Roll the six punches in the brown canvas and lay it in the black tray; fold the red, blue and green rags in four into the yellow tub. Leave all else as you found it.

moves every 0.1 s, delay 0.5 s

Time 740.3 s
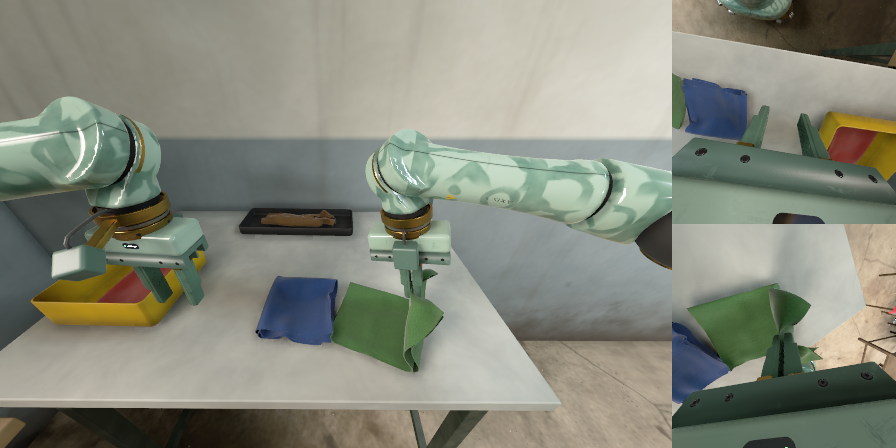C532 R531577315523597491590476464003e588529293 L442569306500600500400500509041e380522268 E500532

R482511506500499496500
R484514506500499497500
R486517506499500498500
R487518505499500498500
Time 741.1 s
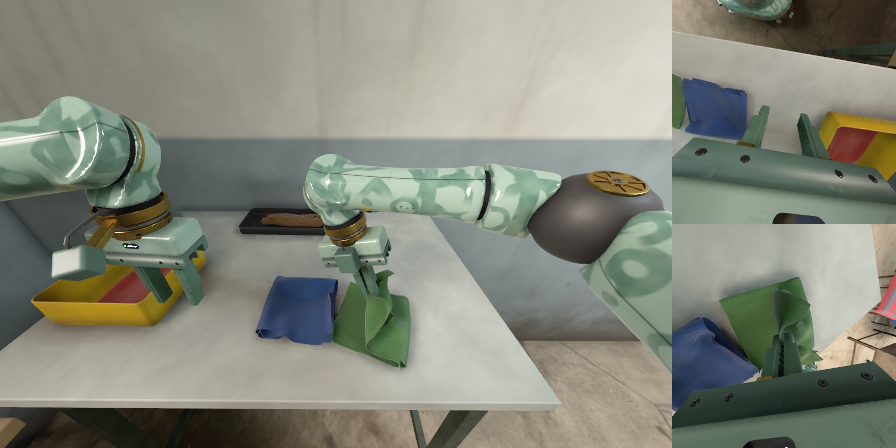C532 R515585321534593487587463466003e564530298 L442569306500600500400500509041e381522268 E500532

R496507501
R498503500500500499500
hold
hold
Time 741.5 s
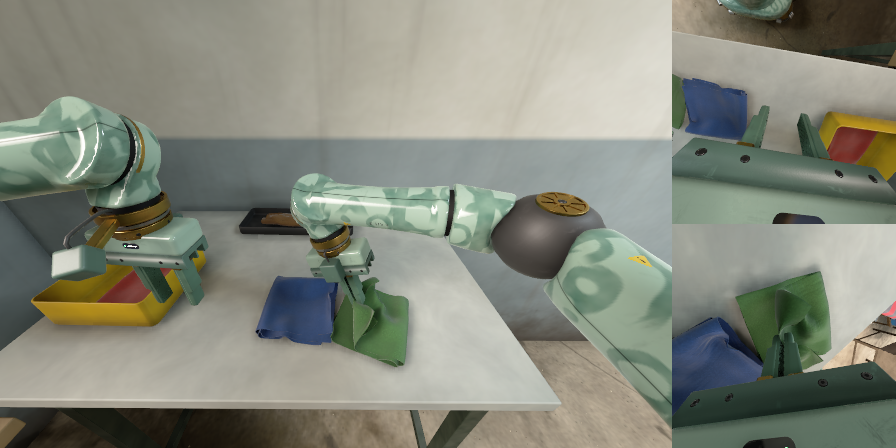C532 R510593323536592486586462466003e556536299 L442569306500600500400500509041e381522268 E500532

hold
hold
hold
R500500499501500503521
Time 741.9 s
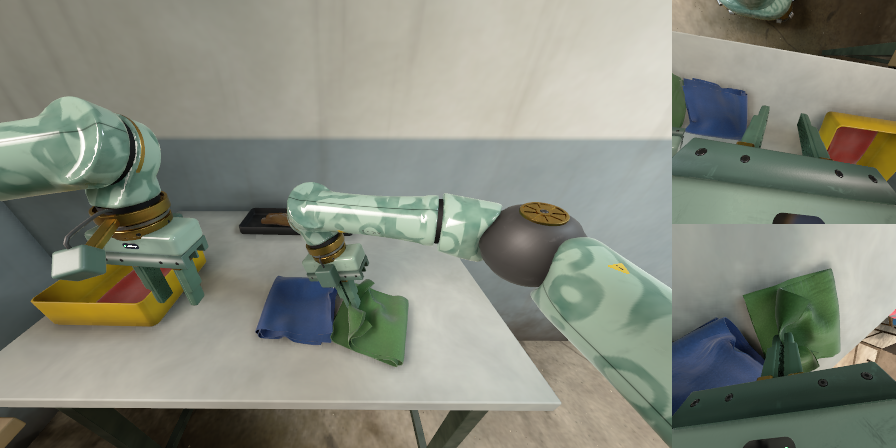C532 R509596324536592486586461466003e554539299 L442569306500600500400500509041e381522268 E500532

R500500499502500505500
hold
hold
hold
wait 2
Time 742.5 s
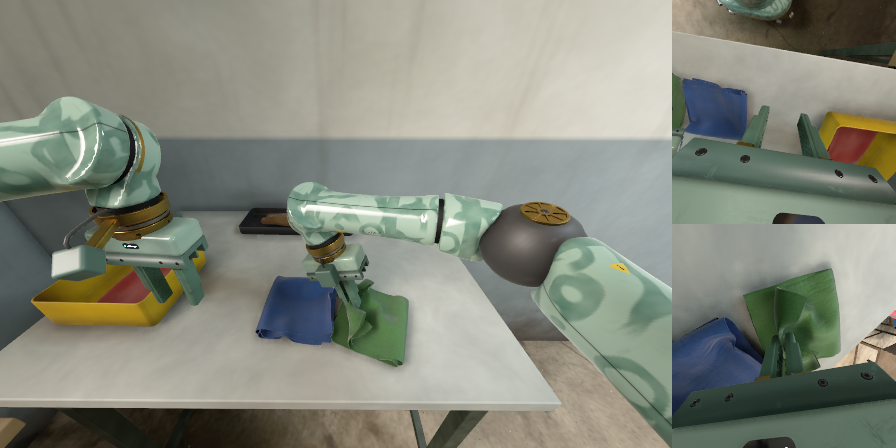C532 R509596324535593486586463466021e555539299 L442569306500600500400500509041e381522268 E500532

hold
R499500500500500501500
R498500500501500502500
R498500500501500502500
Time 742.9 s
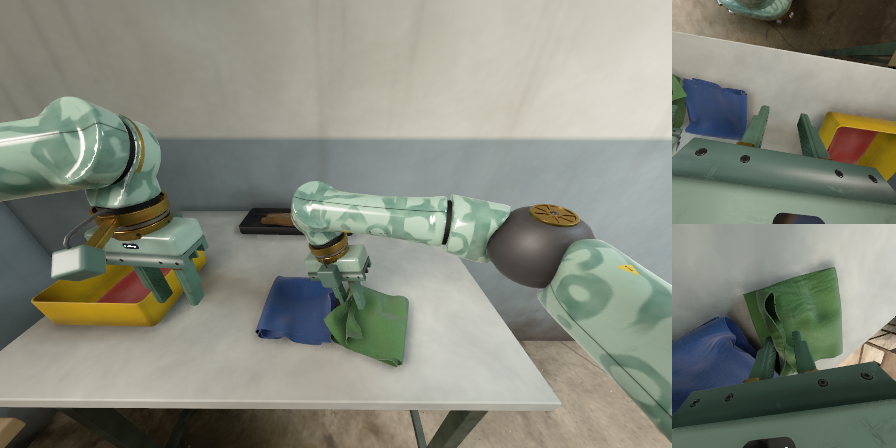C532 R509596324532594487587465466024e556539299 L442569306500600500400500509041e380522268 E500532

R495500501501500503500
R492501502502500505500
R491501503503500506500
R491501503503500507500
R490500503503500507500
R489500504503500507500
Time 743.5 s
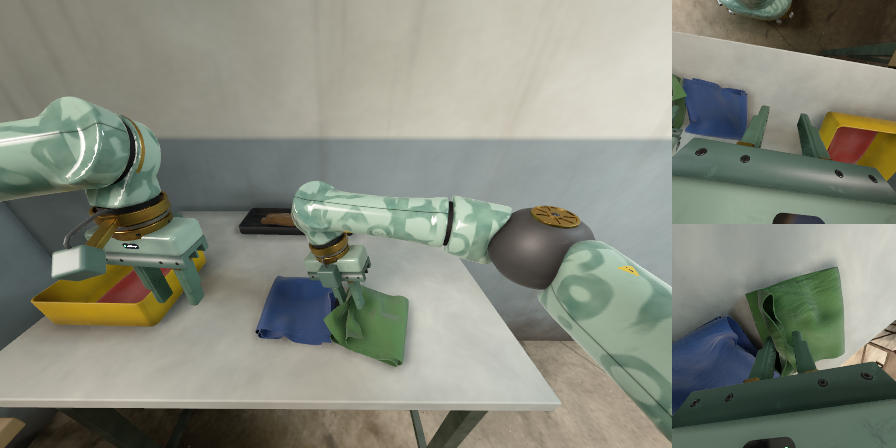C532 R508596324530595488588467465024e557540299 L442569306500600500400500509041e381522268 E500532

R489499504503500507500
R490498503503500508500
R491496503503500508500
R491495503503500507500
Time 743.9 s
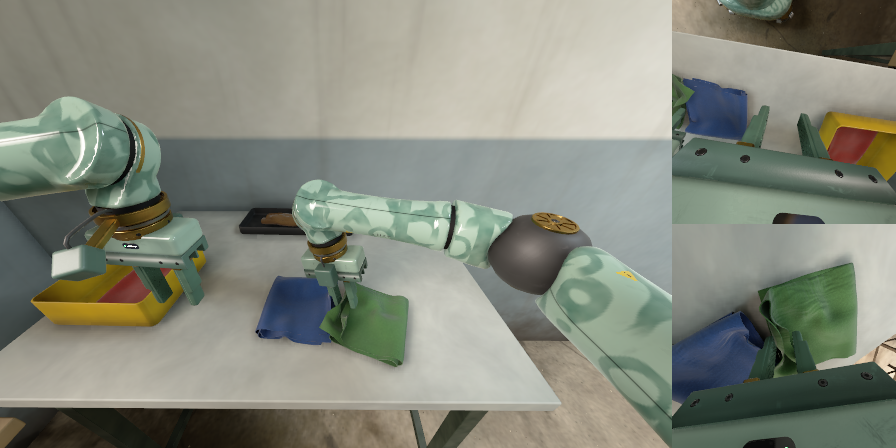C532 R504597325522597491590476464024e558543300 L442569306500600500400500509041e381522268 E500532

R492491503503500506500
R495486502503500506503
R498484500502502505500
R501486499501504503503
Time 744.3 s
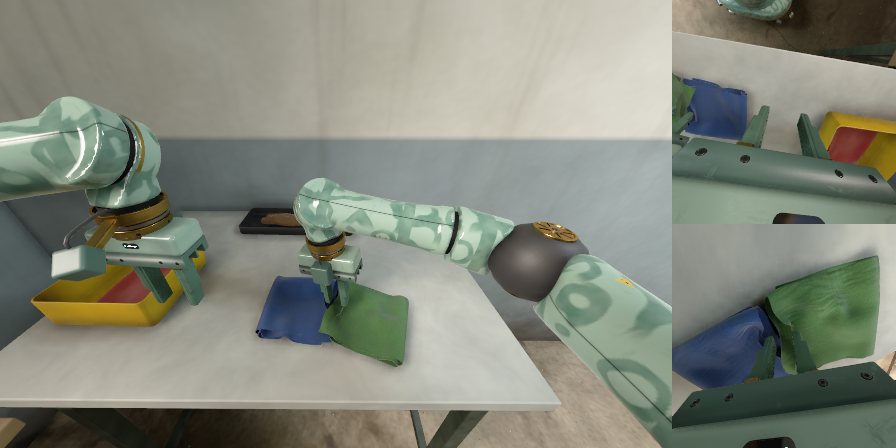C532 R500596327512599495592487463024e559546300 L442569306500600500400500509041e381522268 E500532

R504490498500506501500
R505493498500507500503
R506494498500507500500
R506494498500507500503
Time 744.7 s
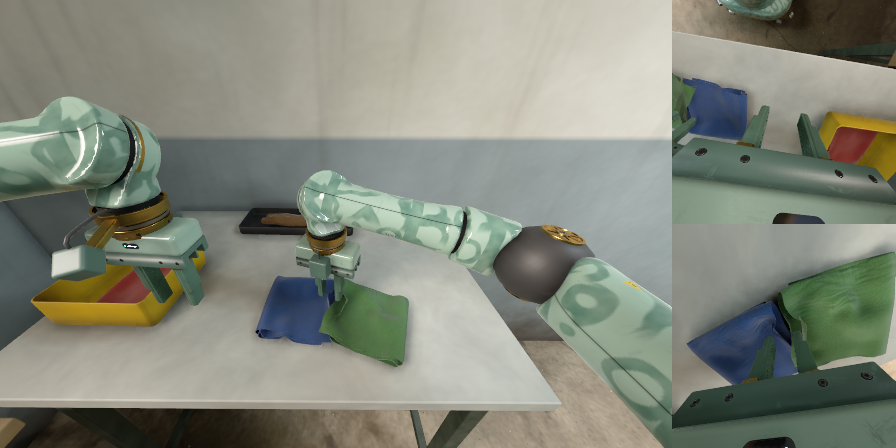C532 R497593328502600500593498463027e562546300 L442569306500600500400500509041e381522268 E500532

R506493497500508500500
R506493497500508500500
R507493498500508500500
R507494498500508500505
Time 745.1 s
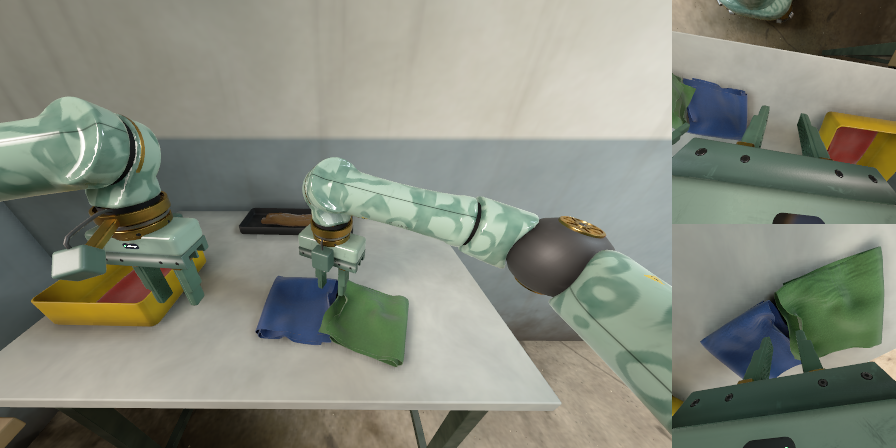C532 R498588328500600500590501456033e564543299 L442569306500600500400500509041e381522268 E500532

R506493498499507500500
R506493497499507500503
R506493498500508500500
R506494498500508500503
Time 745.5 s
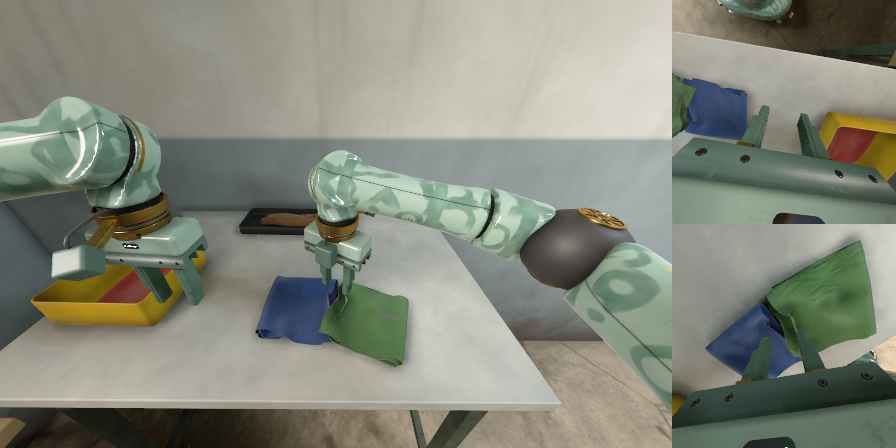C532 R500586327500600501584501446036e567540299 L442569306500600500400500509041e381522268 E500532

R506494498500508500500
R506494498500507500500
R505494498500506500500
R504495498500506500503
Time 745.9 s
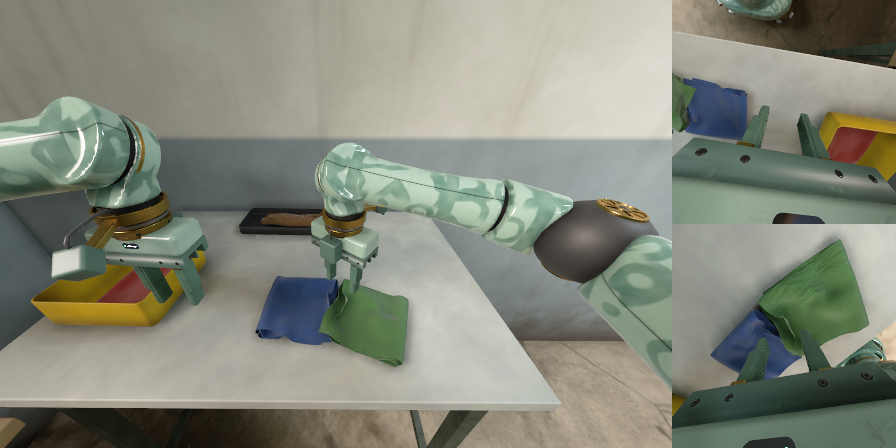C532 R503583327500600500577500436044e570537299 L442569306500600500400500509041e381522268 E500532

R504496498500505500500
R503497499
R501498499500501500500
hold
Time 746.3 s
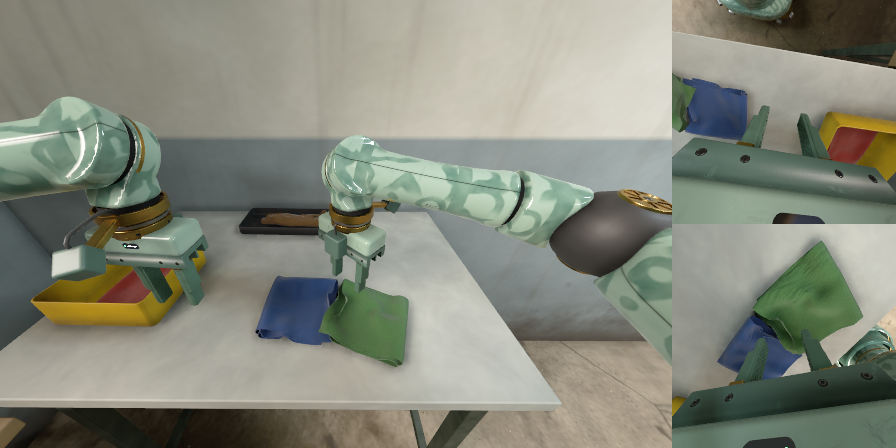C532 R506581326500600500569501428047e572534298 L442569306500600500400500509041e381522268 E500532

hold
R506498499500501500500 L506500500
R512497499500502500497 L512500501500501500503
R521494500500504500500 L521500502500502500500
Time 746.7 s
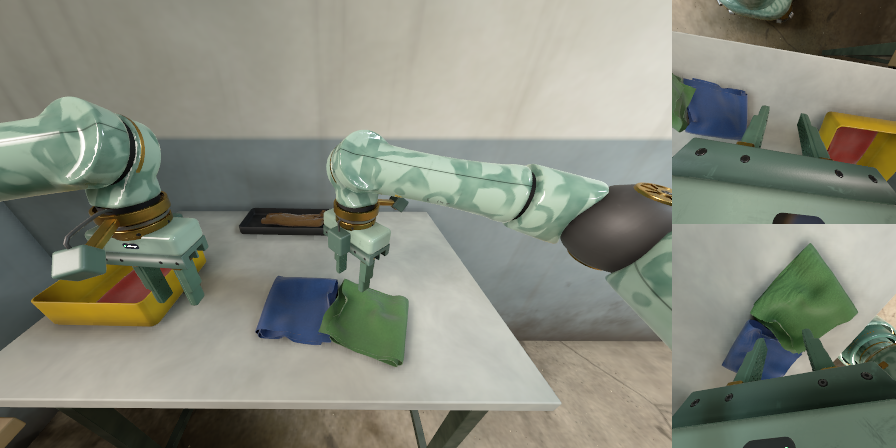C532 R507579325499600500564501423050e574532297 L442569306500600500400500509041e381522268 E500532

R529492500500506500500 L529501502500503500505
R536490499500508500500 L537501503500503500500
R541489499499509500497 L542501504500503500503
R542488499499509499500 L544502504500503500500
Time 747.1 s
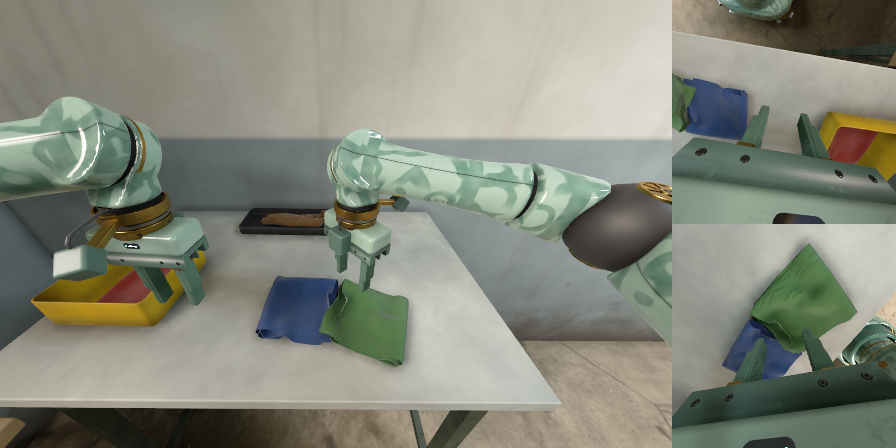C532 R508579325500600500563501423050e575532297 L443569306500600500400500509041e381521268 E500532

R541488500500508499500 L543502504501503499503
R541488499500508499500e529497484 L542501503501503499500
R542488499499509500496 L542501503500503499503
R542489499499509500500 L543503504500503500500
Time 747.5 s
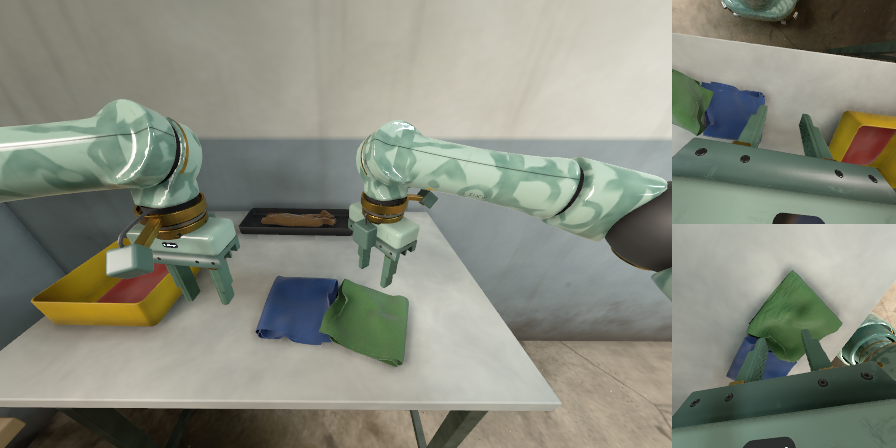C532 R519576325499600501557501418047e585530294 L454570307500600500401500513046e389519276 E500532

R542490499500509499500 L542504505501503500500
R542491498500509499500 L541508505501504500500
R542493496499509500496 L540511504501504501504
R543496496500509500500 L539514505501504502500
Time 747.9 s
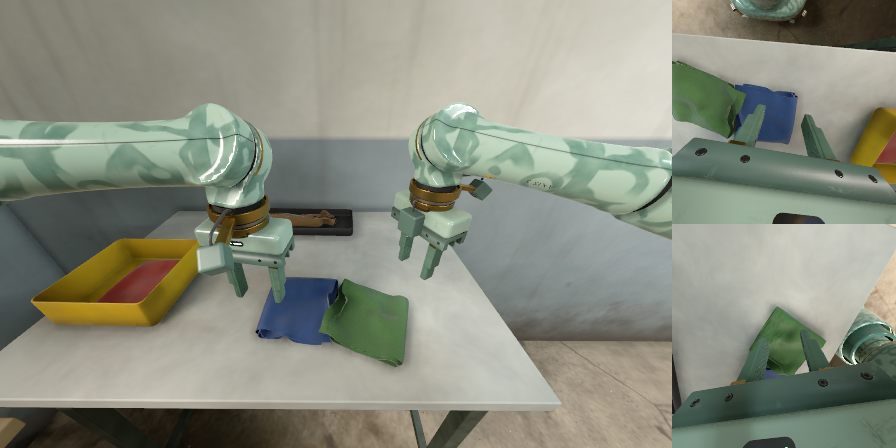C532 R538571325500600501546501411044e599527287 L473571309500600500401500517052e405516285 E500532

R543497495500509499500 L539516506501504502500e540513509
R542497494500509499500 L538516506501504501500e539515507
R542497495500510499496 L538516506502504502504e540516504
R543497495500510500500 L538516506502504502500e542515501
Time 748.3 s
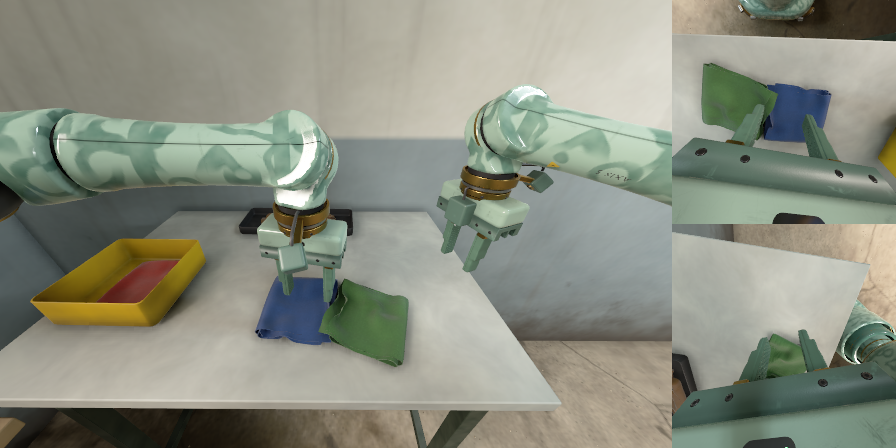C532 R556567325500600500533500406040e610526279 L491573311499600500402499522055e421516292 E500532

R542497494500509500500 L537517506501503502500
R538497495500509500500 L530519505501503501500
R532497496500507499500 L522520503
R523498497500505499500 L513517501
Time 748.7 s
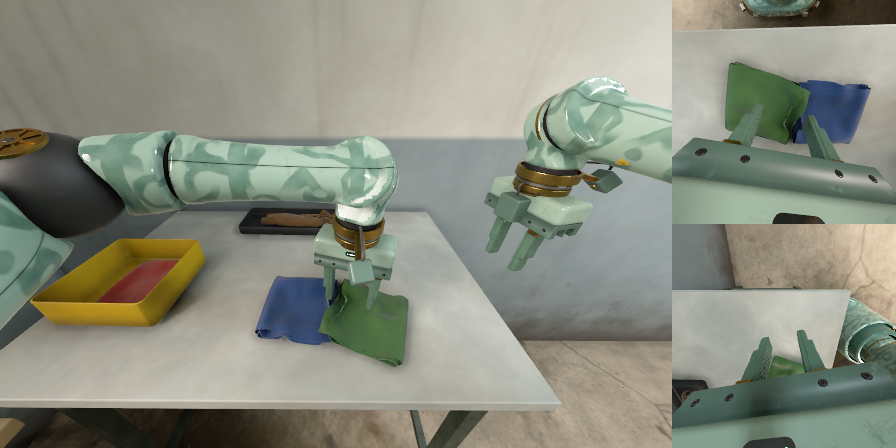C532 R574565323500600500520500402036e620527269 L508579313496600500404496528059e440520296 E500532

R515499497500504499497 L506513500501500500500
R507499498 L502507500
hold
R500499500
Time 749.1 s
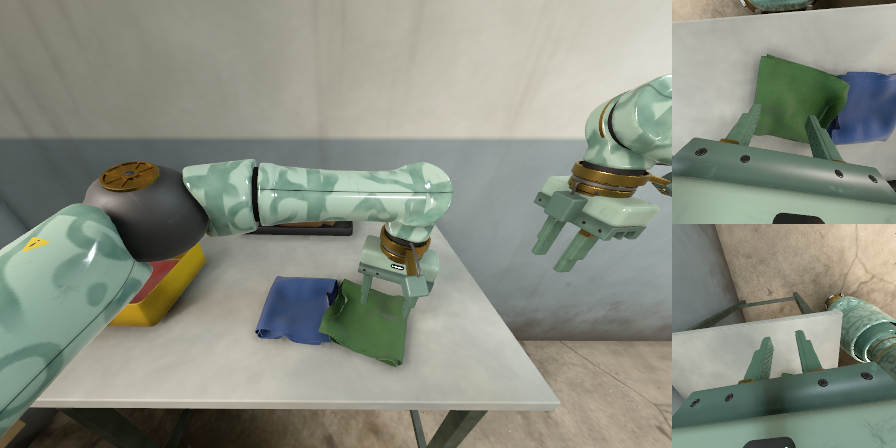C532 R592564321499600500506500400032e626529260 L523587316492600501406492532063e457527295 E500532

hold
hold
hold
L501505499
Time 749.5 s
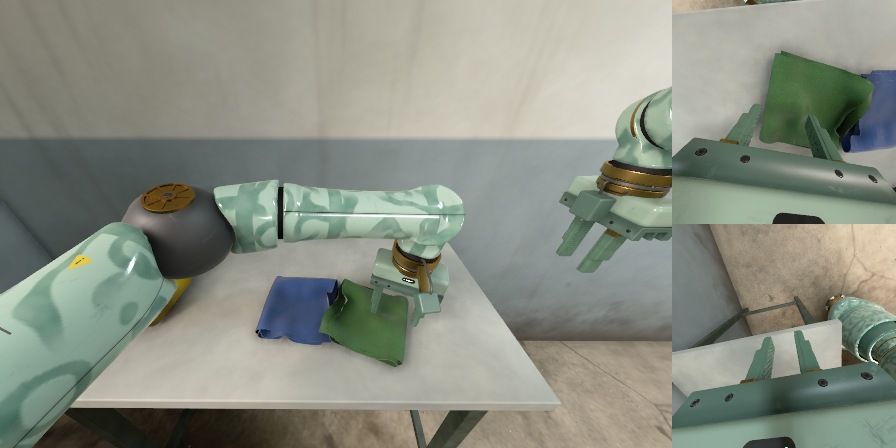C532 R599564320500600500500500400029e628530257 L527593316492600502406492533063e462532295 E500532

L502512499
L502514499
L501513499
L500508499
hold
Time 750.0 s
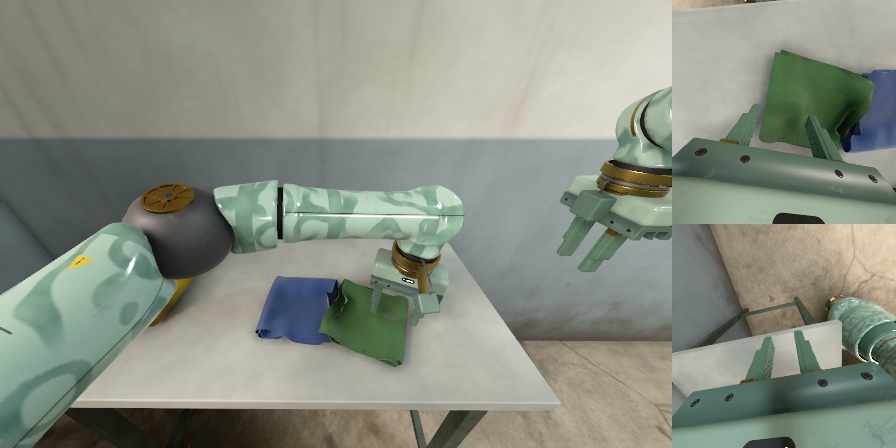C532 R600564320501600500500500400029e628530257 L527593316493600502406492533063e462532295 E500532

hold
L500499499
hold
L500501499
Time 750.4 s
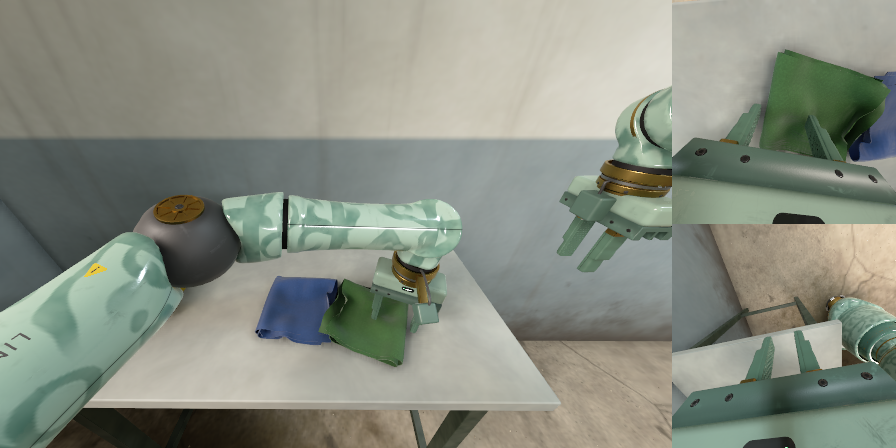C532 R599564320501600500500500400029e628530257 L528599316493600502406492533063e463535295 E500532

hold
L500502499
L499502500
L499503500
L499502500500500500497
L498503500
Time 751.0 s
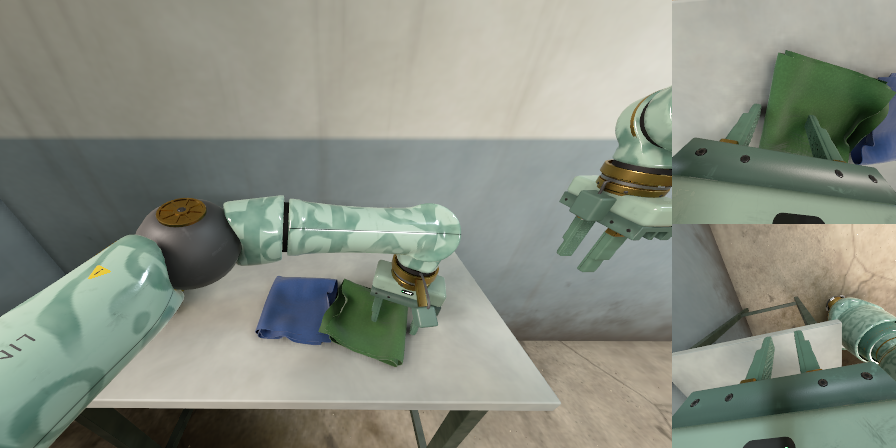C532 R599564321501600500500500400029e628530257 L528600316493600502406492533063e463536295 E500532

L498502500500500501496
L497502501
L496502501501500501496
L495502501501500502500
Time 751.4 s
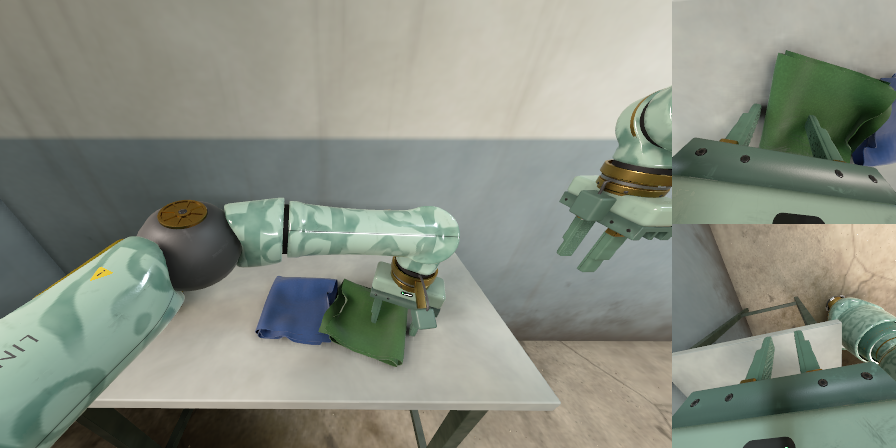C532 R599564321501600500500500400029e628530257 L528600316493600502406493533063e462536296 E500532

L495502501501500502495
L495502501
L495502501501500502494
L494502502501500503500
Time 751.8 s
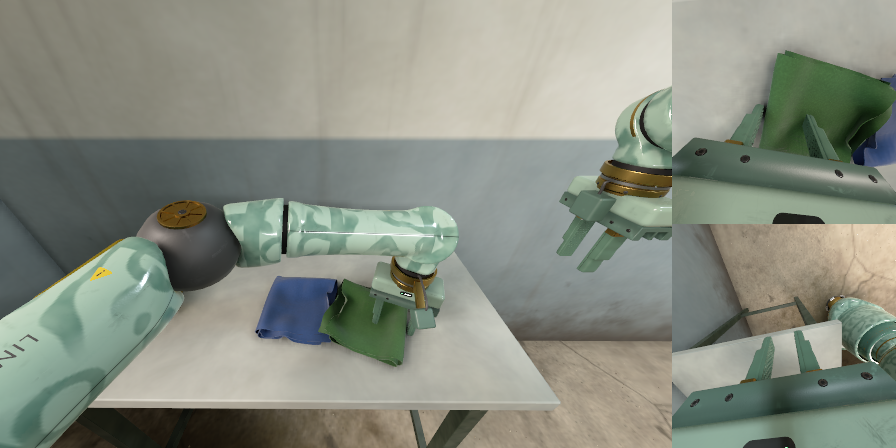C532 R599564321501600500500500400029e628530257 L528600316493600502406493533056e462536296 E500532

L495501502501500503496
L495502502
L495502501501500502495
L495502502501500503500
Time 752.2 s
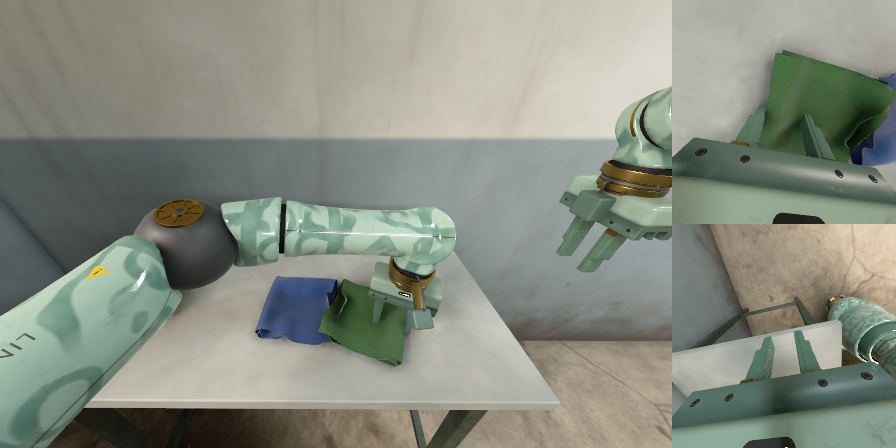C532 R599564321500600500500500400029e628530257 L527600316493600503406492533048e461536296 E500532

L495501501501500503496
L494502502501500503500
L495502501501500503495
L495501502
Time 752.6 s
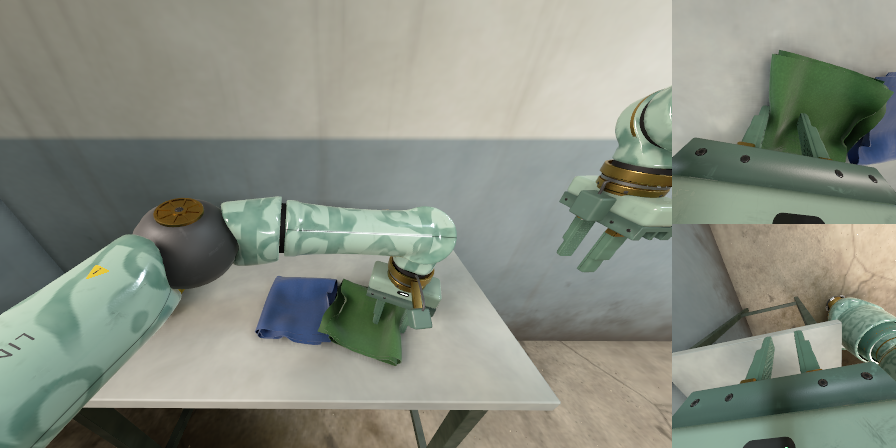C532 R599564321501600500500500400029e628530257 L526600316491600503406490533040e461536296 E500532

L495501501501500503495
L494501502501500503500
L496501501501501504496
L496501501502501504500
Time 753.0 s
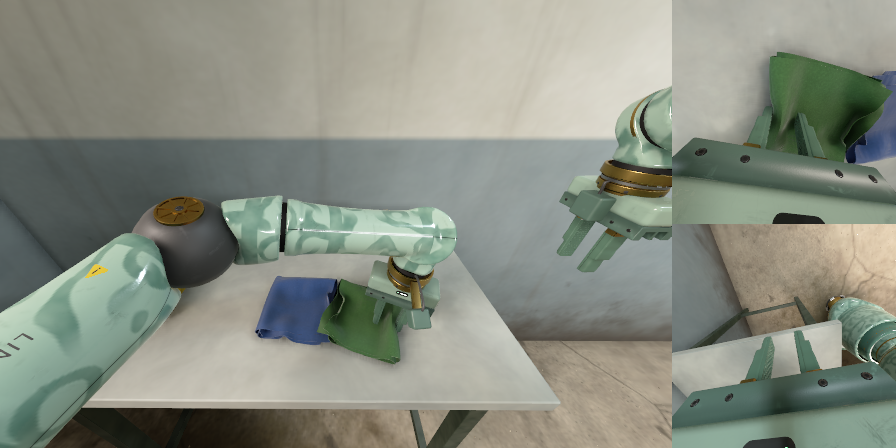C532 R599564321501600500500500400029e628530257 L525600317489599504406488532032e462535296 E500532

L496501501502500504495
L496502501501500504500
L496501501501500505496
L495501501
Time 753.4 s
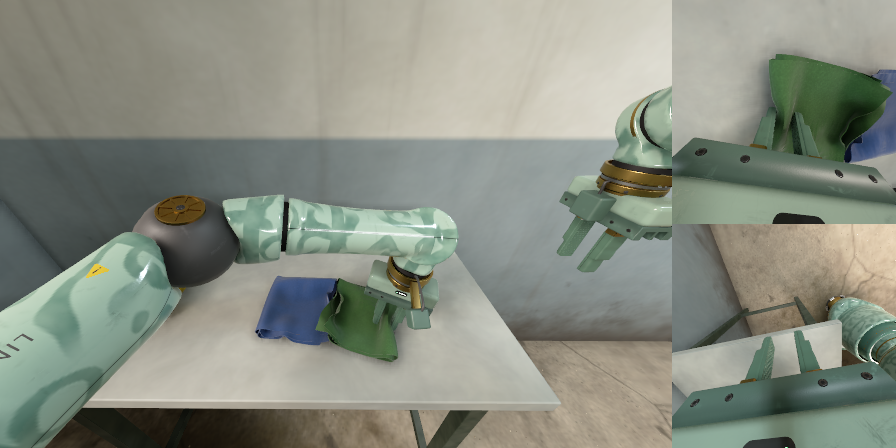C532 R599564321501600500500500400029e628530257 L524600317486599505406485532023e462535295 E500532

L496501501501500502494
L496501501
L496501501
L496501501
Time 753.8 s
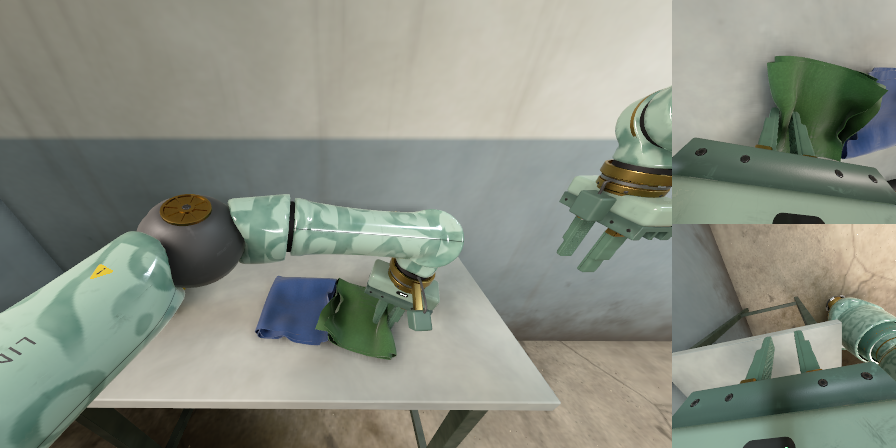C532 R599564321501600500500500400029e628530257 L523600317481598507407480532015e464534295 E500532

L496501501500500501494
L496500501
L498500500
hold
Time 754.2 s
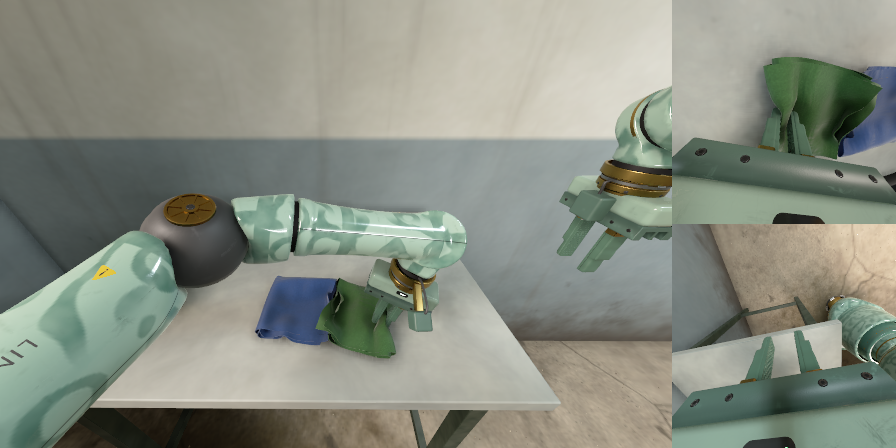C532 R599564321501600500500500400029e628530257 L522600318478597508408477532011e465534294 E500532

L499501500
L499501500500500500490
hold
hold
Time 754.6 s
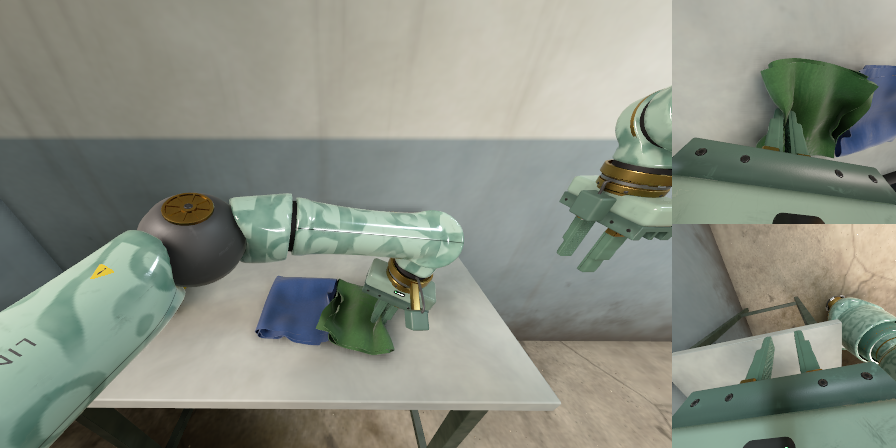C532 R599564321501600500500500400029e628530257 L521600318477597508408476532005e465533295 E500532

L500499499
L501497499499500499500
L502494498497500498500
L504490498496500498500
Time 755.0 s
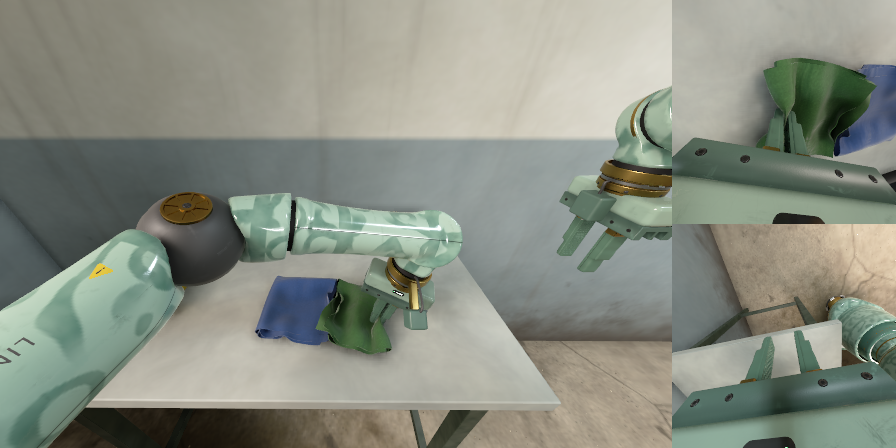C532 R599564321501600500500500400029e628530257 L520600319477597508408476532004e464533295 E500532

L504486499496499498500
L502484499496499498500
L499484499497498498500
L497484500499498498500
L496485501500498499500
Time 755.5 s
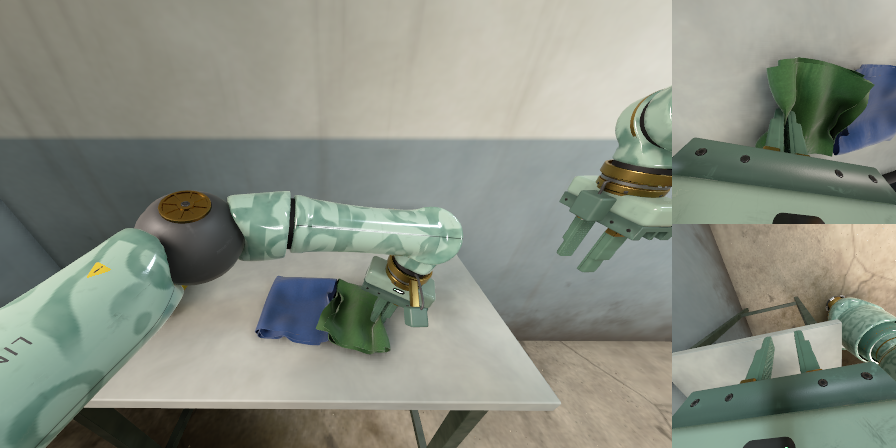C532 R599564320501600500500500400029e628530257 L521599318478597506408477532004e464533295 E500532

L496488500500498499500
L497491500500499499500
L498494500
hold
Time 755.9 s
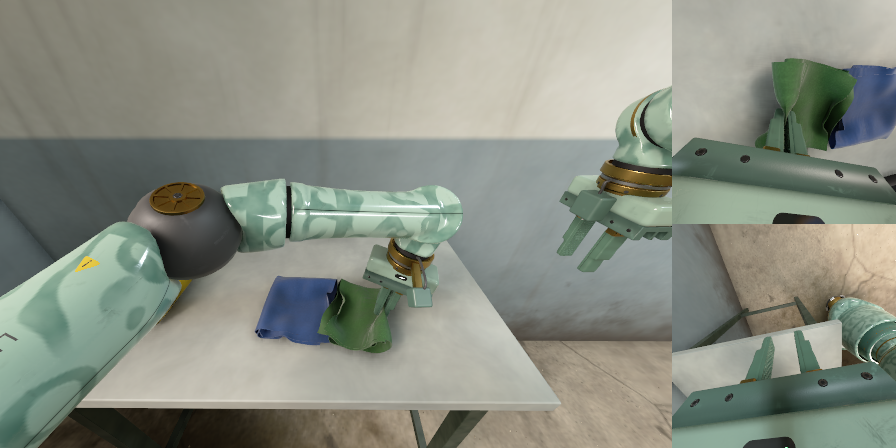C532 R599564320501600500500500400029e628530257 L521593318481598500407482532004e464530294 E500532

hold
L500499499
hold
hold
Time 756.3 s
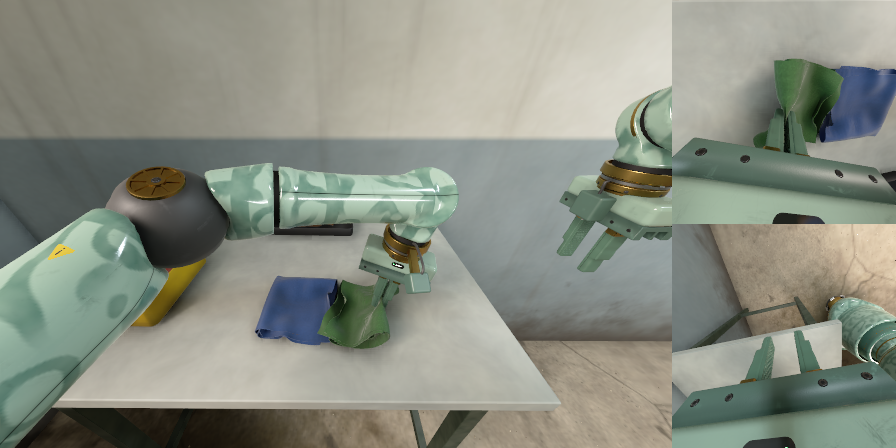C532 R599564320501600500500500400029e628530257 L520588318483598500406483530004e461527294 E500532

hold
L499498500500499499500
L498495500
L496492501500499498500
L495489501501498498500
L494487502501497498500
L493485502500497498500
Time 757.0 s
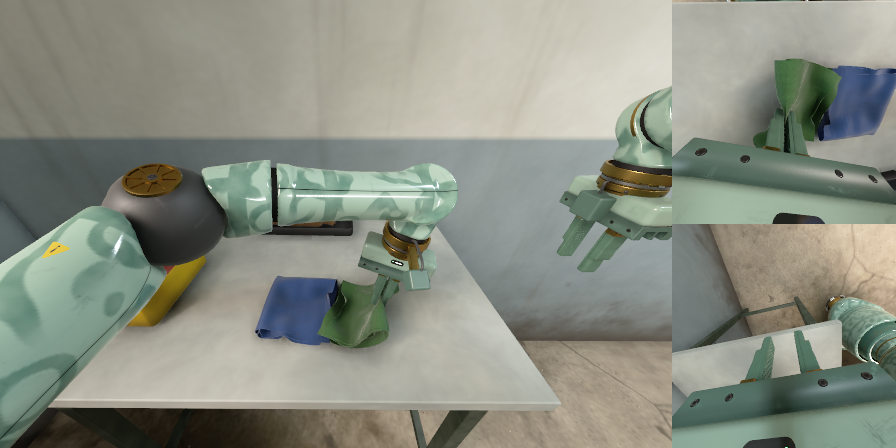C532 R599564320501600500500500400029e628530257 L520587318483598500406483530004e461526294 E500532

L493485502500497497500
L492485502500497497500
L491486502500497498500
L490487503500497498500
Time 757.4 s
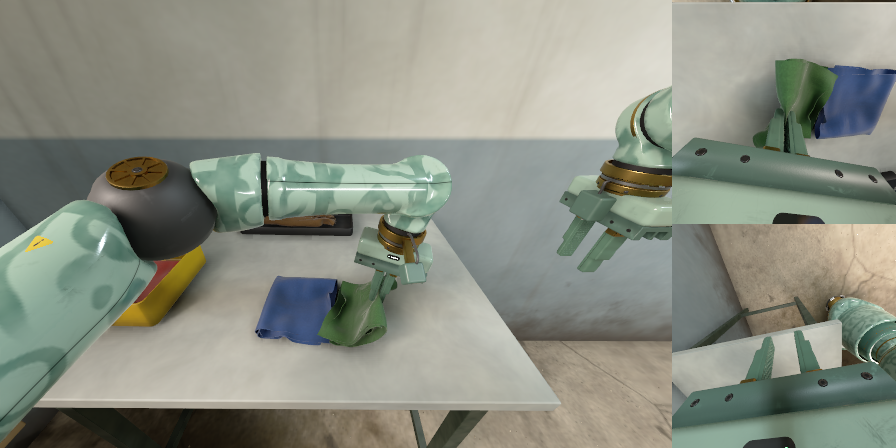C532 R599564320501600500500500400029e628530257 L518584319485599500405486528004e458525294 E500532

L489488503500497497500
L487489503500497497500
L487490504500496497500
L487491504500496498500
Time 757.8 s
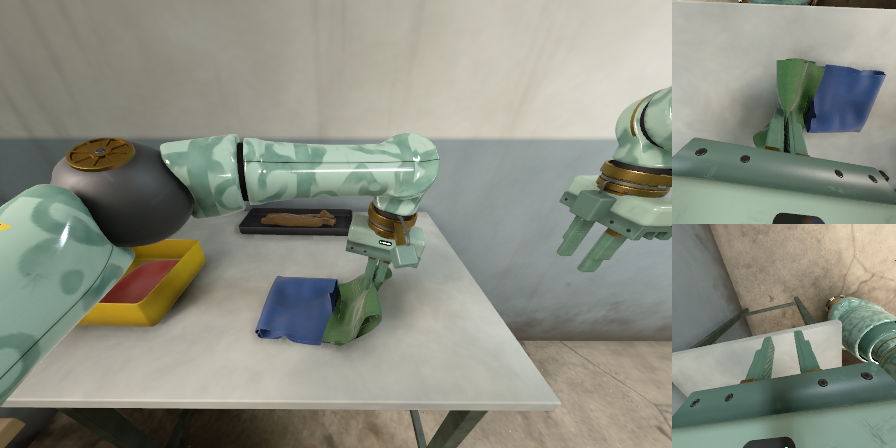C532 R599564320501600500500500400029e628530257 L515578320489599500403489524004e454521294 E500532

L488492503500497498500
L490493503501497498500
L492494502
L495496501500499499500
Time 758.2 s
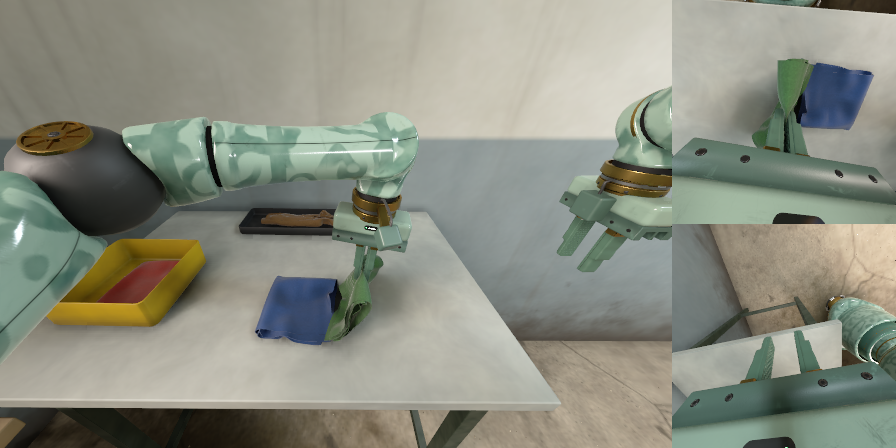C532 R599564320501600500500500400029e628530257 L511573322493600500402493520004e447518294 E500532

L498498500
hold
hold
hold
